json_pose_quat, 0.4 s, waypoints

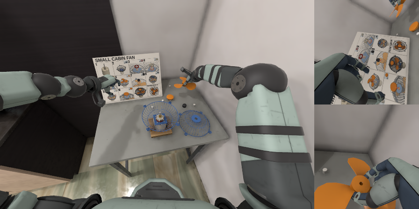R 719 -177 125, 21 38 -90, 87 -49 0, 18, tips 12 18 104, 13 59 105, 5 37 54, -8 34 48. L 541 225 212, 41 1 -91, -79 50 -35, 31, tips 13 -9 104, 13 -69 105, 5 -37 62, -8 -34 56. Base. Camera 133 2 560, 66 1 -75, 2 -100 0
{"right": {"position": [0.719, -0.177, 0.125], "rotation": [0.112, -0.843, -0.490, -0.191], "gripper": 0.018, "thumb": [0.012, 0.018, 0.104], "index": [0.013, 0.059, 0.105], "middle": [0.005, 0.037, 0.054], "ring": [-0.008, 0.034, 0.048]}, "left": {"position": [0.541, 0.225, 0.212], "rotation": [0.185, -0.488, 0.847, -0.099], "gripper": 0.031, "thumb": [0.013, -0.009, 0.104], "index": [0.013, -0.069, 0.105], "middle": [0.005, -0.037, 0.062], "ring": [-0.008, -0.034, 0.056]}, "base": [0.000, 0.000, 0.000]}

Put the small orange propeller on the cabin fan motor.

{"right": {"position": [0.671, -0.150, 0.165], "rotation": [0.150, -0.715, -0.664, -0.161], "gripper": 0.003, "thumb": [0.015, 0.036, 0.100], "index": [0.015, 0.042, 0.100], "middle": [0.005, 0.038, 0.052], "ring": [-0.008, 0.035, 0.047]}, "left": {"thumb": [0.012, -0.009, 0.104]}}
